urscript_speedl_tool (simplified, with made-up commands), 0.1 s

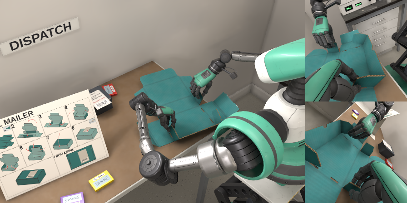R 242 1074 1170, -4 100 6, -89 0 -45, 13, tips 15 33 124, 21 62 125, 4 61 125, -12 62 121, -28 62 109. L 86 1091 967, 21 95 -23, -76 2 -64, 0, tips 14 -42 123, 21 -52 125, 9 -55 126, -12 -47 122, -27 -49 109. Base. Camera 1137, 1 69 72, 100 -1 0

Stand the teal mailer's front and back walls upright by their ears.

right: speedl(in_tool([0.000, 0.000, 0.000, 0.00, 0.00, 0.00]), a=5)
right: rq_move(238)
right: set_thumb([0.001, 0.015, 0.000])
right: set_index([0.000, -0.013, 0.000])
right: set_middle([0.000, -0.019, 0.000])
right: set_ring([0.000, -0.016, 0.000])
right: set_little([-0.004, -0.024, 0.000])
left: speedl(in_tool([0.000, 0.000, 0.000, 0.00, 0.00, 0.00]), a=5)
left: rq_move(255)
left: set_thumb([0.000, 0.000, 0.000])
left: set_index([0.000, 0.000, 0.000])
left: set_middle([0.000, 0.000, 0.000])
left: set_ring([0.000, 0.000, 0.000])
left: set_little([0.000, 0.000, 0.000])
set_base([0.000, 0.000, 0.00])
